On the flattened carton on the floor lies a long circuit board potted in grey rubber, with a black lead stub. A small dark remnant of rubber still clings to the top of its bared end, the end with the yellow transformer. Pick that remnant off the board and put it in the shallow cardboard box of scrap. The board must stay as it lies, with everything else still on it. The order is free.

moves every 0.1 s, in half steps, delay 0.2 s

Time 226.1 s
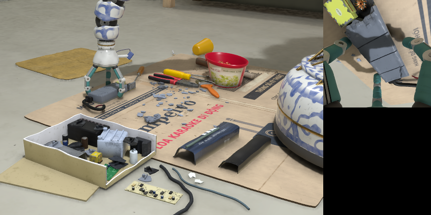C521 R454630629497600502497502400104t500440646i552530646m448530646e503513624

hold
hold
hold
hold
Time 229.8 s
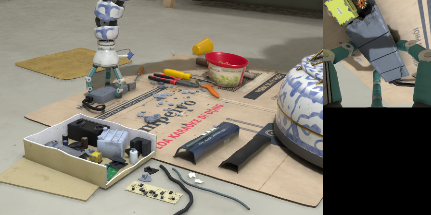C521 R454629629497600502497502400081t500452647i542524647m457525647e503513624

R505504497500494500500t500513498i484491497m518487497
R507504496500494500500t500517496i480489495m522486495
R509502496500494500500t500512498i485491497m515494498
R507502494500494500500t500506499i490491499m505504500
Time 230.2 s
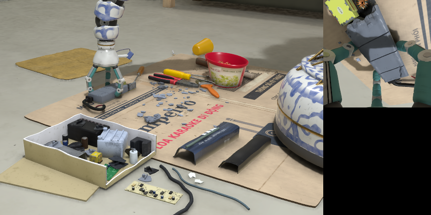C521 R454629629497600502499502400076t500454647i540524647m459521646e503512624

R505502495500494500500t500502500i493492499m500509501
R505502495500494500500t500501500i496492500m500509501
R507502494500494500500t500500499i498493500m499509501
R507502496500494500500t500499500i498494500m499507500
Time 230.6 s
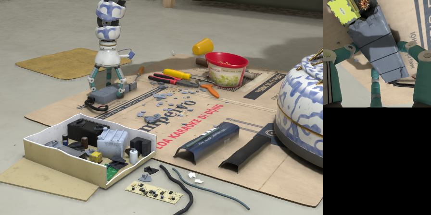C521 R456629628497600502502502400071t500457646i540526646m463516646e503511624

R507502496500494500500i498496500m498505500
R507502496500494498500
Rt500499500i497499500m499501500
Rm500501500
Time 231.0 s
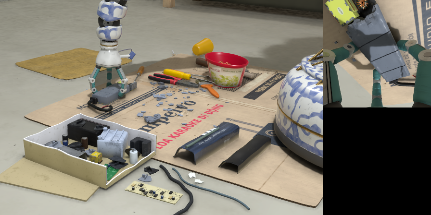C521 R456629627497600502505502400077t500455646i543524647m461522647e502509625

R502502500500498500500i498499500m500502500
Ri499499500
hold
hold
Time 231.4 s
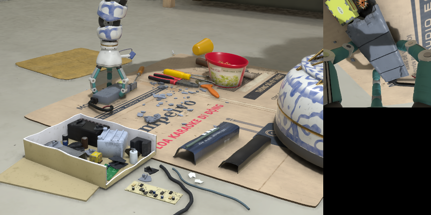C521 R457629627497600501507502400078t500453647i542524647m459521647e502509625

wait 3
Ri500499500m500501500
Ri500499500m500501500
Rt500498500i502501500m498501500
Rt500496500i504502500m496502500
Rt500489500i508505500m491506500
Rt500479500i514508500m484511500
Rt500484500i511506500m488509500
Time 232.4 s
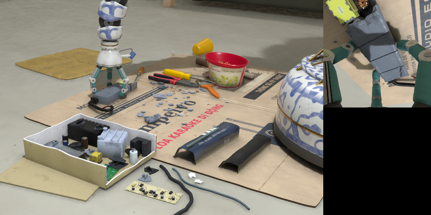C521 R457629627497600501508502400084t500451647i544526647m456522647e502509625

R500504500t500492500
hold
Rt500501500
hold
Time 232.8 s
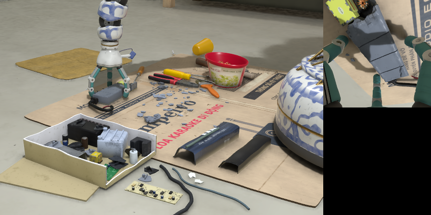C521 R457629627497600501508502400114t500434647i556532647m444532647e502509625

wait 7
R500502500
R500494500e502492502
R500480500e502478502
R500462500e502462502
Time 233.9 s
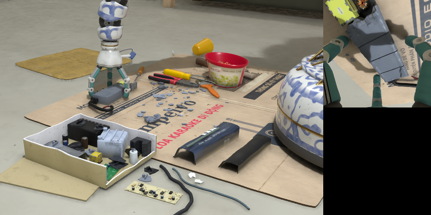C521 R457629627497600501508502400114t500435647i556532647m443532647e502509625

R500448502e498444502
R500436502e497428503
R500434500e497428503
R498436500e497430503
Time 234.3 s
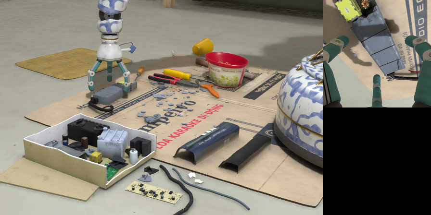C521 R457623627497600501508502400114t500435647i556532647m443532647e502503625

R498444500e500442500
R498446500e500444500
R500446500e500444500
R500444500e500440500
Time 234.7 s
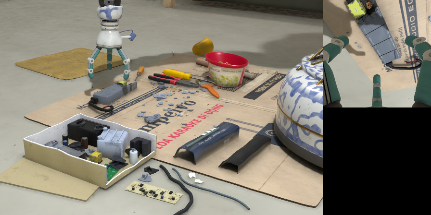C521 R457612627497600502508502400114t500435647i556532647m443532647e502492626

R500442500e500438500
R498444500e500442500
R498454500e503454497
R500470500e503468497
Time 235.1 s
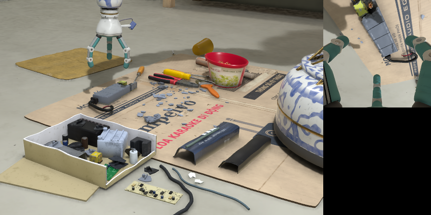C521 R457602627497600501508502400114t500435647i556532647m443532647e502483626

Re506486499
hold
hold
hold
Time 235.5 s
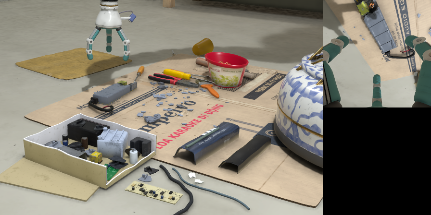C521 R457597627497600501508502400114t500435647i556532647m443532647e503477625

hold
hold
hold
hold
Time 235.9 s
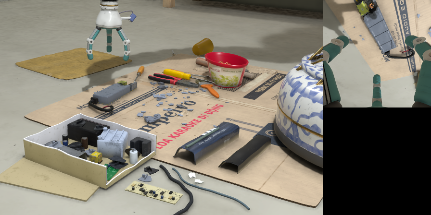C521 R457597627497600501508502400114t500435647i556532647m443532647e503477625

hold
hold
hold
hold
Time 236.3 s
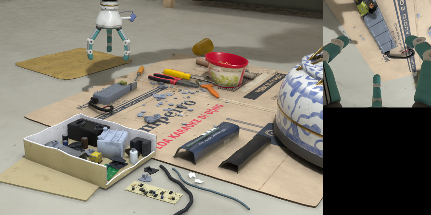C521 R457597627497600501508502400114t500435647i556532647m443532647e503477625

hold
hold
hold
hold
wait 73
done
